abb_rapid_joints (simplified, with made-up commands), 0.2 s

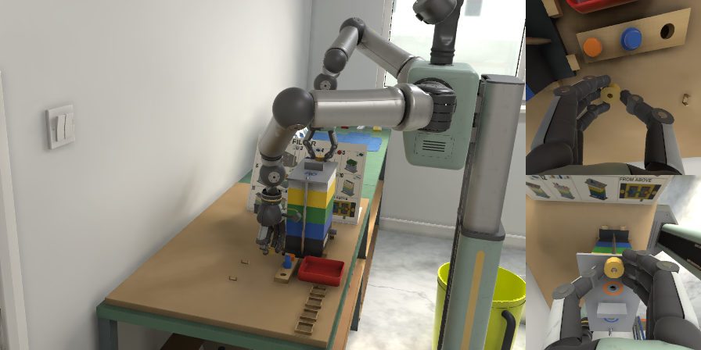R joints 121 28 -110 129 -69 18 2, 396 -99 293, 0 1 -100, -99 -13 -1, 27, tips 0 -22 146, 23 22 146, 0 23 147, -23 19 146. L joints 93 34 -124 104 -58 -5 53, 479 193 67, 1 -1 -100, 25 97 -1, 24, tips 0 18 143, 23 -13 144, 0 -24 148, -23 -11 144. Torso joints 775. Base. Camera 105 1603 739, 26 -92 -29, -96 -29 4
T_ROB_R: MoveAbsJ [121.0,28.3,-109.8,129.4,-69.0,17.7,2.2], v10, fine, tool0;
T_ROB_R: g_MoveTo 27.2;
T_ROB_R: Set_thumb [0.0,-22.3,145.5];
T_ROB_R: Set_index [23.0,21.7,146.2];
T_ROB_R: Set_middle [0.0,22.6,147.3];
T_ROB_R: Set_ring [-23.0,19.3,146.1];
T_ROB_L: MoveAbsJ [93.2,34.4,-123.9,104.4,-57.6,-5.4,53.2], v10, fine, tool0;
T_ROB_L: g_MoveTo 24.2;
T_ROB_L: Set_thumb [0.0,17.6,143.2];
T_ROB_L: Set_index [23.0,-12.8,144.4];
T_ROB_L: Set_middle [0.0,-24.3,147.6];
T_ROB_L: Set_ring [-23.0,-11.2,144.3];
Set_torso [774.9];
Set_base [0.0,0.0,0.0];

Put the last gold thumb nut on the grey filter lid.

T_ROB_R: g_MoveTo 12.2;
T_ROB_R: Set_thumb [0.0,-20.3,144.9];
T_ROB_R: Set_index [23.0,21.8,146.2];
T_ROB_R: Set_middle [0.0,19.2,146.2];
T_ROB_R: Set_ring [-23.0,18.9,146.0];
T_ROB_L: MoveAbsJ [99.1,36.5,-122.2,109.2,-61.9,-1.7,55.7], v300, fine, tool0;
T_ROB_L: g_MoveTo 9.7;
T_ROB_L: Set_thumb [0.0,18.6,144.2];
T_ROB_L: Set_index [23.0,-16.8,146.4];
T_ROB_L: Set_middle [0.0,-14.3,145.5];
T_ROB_L: Set_ring [-23.0,-15.2,146.2];
